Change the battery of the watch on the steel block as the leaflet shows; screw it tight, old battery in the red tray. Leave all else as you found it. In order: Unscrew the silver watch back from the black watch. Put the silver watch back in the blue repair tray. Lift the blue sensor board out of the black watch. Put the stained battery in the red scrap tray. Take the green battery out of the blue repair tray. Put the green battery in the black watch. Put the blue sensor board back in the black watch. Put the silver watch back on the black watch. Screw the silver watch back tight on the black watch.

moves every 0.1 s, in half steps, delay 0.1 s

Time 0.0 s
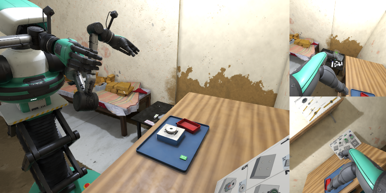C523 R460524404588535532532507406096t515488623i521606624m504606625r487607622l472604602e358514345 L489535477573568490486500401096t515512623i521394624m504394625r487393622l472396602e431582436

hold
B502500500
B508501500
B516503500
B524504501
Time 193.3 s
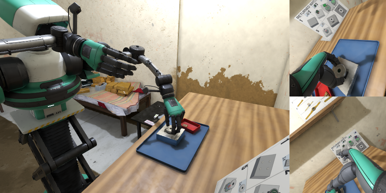C523 R489524386588535533532507406096t515488623i521606624m504606625r487607622l472604602e387514327 L528612420499600502476497597042t514482624i523425626m506425625r490459557l478459552e489544517

L500500500500586500500
L498500500500592500500e531518451
L498498500500598500500r500498499
L500498500498600502500
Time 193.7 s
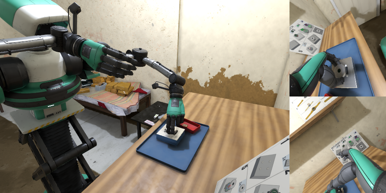C523 R489524386588535533532507406096t515488623i521606624m504606625r487607622l472604602e387514327 L528612420499600502539498592042t514482624i523425626m506425625r490458556l478458551e495548508

L500498500498592502500
L498498500500574500500
L498498500500548500500t499493499i500504499m500504499
L498498502502522500500t498499500i500501500m500499500
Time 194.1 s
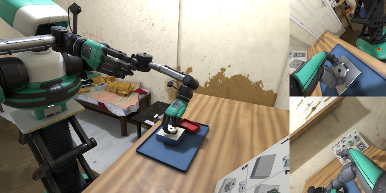C523 R489524386588535533532507406096t515488623i521606624m504606625r487607622l472604602e387514327 L528612420499600501578500563043t518483625i523425626m506426625r490457556l478458551e500551497

Lt497500500i500499500m500498500
Lt497501500i500499500m500498500
L500500500500492500500t498502500i500498500m500498500
L500500498500474500500t499502500i500497500m500497500
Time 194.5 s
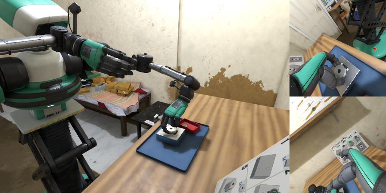C523 R489524386588535533533507406096t515488623i521606624m504606625r487607622l472604602e387514327 L528612420499600502580500560047t515485625i523423626m505423625r490457556l478458551e500552495

L500500500500452500500t500506500i500493500m500494500r500501502l500501501
L500502502500430498500t500505500m501495500r500502506l501502505e478478559
L500500502500422498500t500503500r500501504l500501503
L498498502498434500500i501499500r500503504l501501505
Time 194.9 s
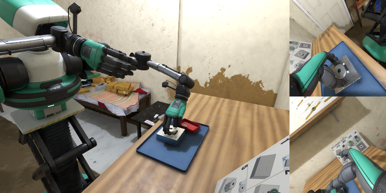C523 R489524386588535533533507406096t515488623i521606624m504606625r487607622l472604602e387514327 L528612420499600503548498588058t515490625i523416626m506417625r490458560l478460555e496549505

L498500500498456500500m500499500r500502504l501501504
L500500500498478500500
Lr500500502l500500502
Lr500500502l500500501
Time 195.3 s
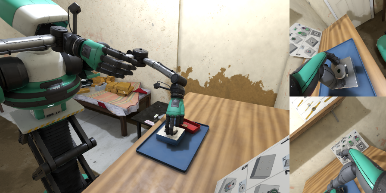C523 R489524386588535533533507406096t515488623i521606624m504606625r487607622l472604602e387514327 L528613420499600502529499596059t515490625i524416626m506417625r490460564l479461558e494547510

hold
Lt500496500i500504500m500505500r500499501
hold
Lt500496500i500505500m500505500
Lt500496500i500505500m500505500
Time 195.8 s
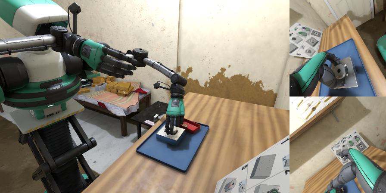C523 R489524386588535533533507406096t515488623i521606624m504606625r487607622l472604602e387514327 L528613420499600501529499596051t515487625i524420626m506421625r490460566l479461559e494547510

Lt500496500i500505500m500505500
Lt500496500i500506500m500505500
Lt500496500i500506500m500499500
L500500500t500496499i499502499m500502499
Lt501488498i499505499m500506499r500500498l500500498
Lt501481496i499509498m500510497r500500497
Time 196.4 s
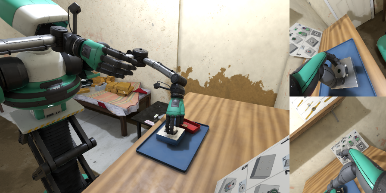C523 R489524386588535533533507406096t515488623i521606624m504606625r487607622l472604602e387514327 L528613420499600501529499596044t515484625i524425626m506424625r490460566l479461559e494547510

L500498500500510500500t501480496i499510498m500510497r500500497l501500497
L500498500500530500500t501479496i499512498m500511497r500500497
L500498500500546500500r500500497l501499498
L500498500502552500500r500500497l500499498
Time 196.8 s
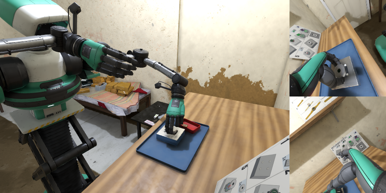C523 R489524386588535533533507406096t515488623i521606624m504606625r487607622l472604602e387514327 L528613420499600501537499593042t517482624i524426625m506425625r490460562l479461556e495548508

L498498500502548500500t497480496r500500497l500500498
L498498500500534500500t495480495l500500498
L498498502500524500500t494479495r500499497l500499498
L498498502500520500500
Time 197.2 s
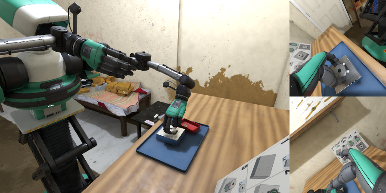C523 R489524386588535533532507406096t515488623i521606624m504606625r487607622l472604602e387514327 L529612420499600502565500576041t520482625i524425626m506426625r490460559l479460553e498551500

L498498502500520500500t492479495l500499498
L500498500500498500500r499499499
L500498500
Lt491480495r500498499
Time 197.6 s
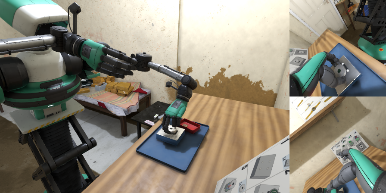C523 R489524386588535533533507406096t515488623i521606624m504606625r487607622l472604602e387514327 L528612420499600502570500572041t520482624i524426626m506426625r490459557l478459551e499551499

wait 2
Lt494485497i499508498m501507498
Lt498495499i500503499m500503499
Lt500501500i500499500m500499500
Li500499500m500499500
Lt499501500i500498500m500498500
